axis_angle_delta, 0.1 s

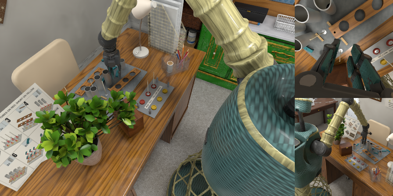R 719 -298 186, -1 1 -100, -92 -38 1, 28. Base. Camera 296 335 942, 21 -56 -80, -95 -32 -3

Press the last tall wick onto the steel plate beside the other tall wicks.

position: 2.4 0.8 -0.1; rotation: -0.03 -0.05 -1.00 8.5
base: 0.0 0.0 0.0
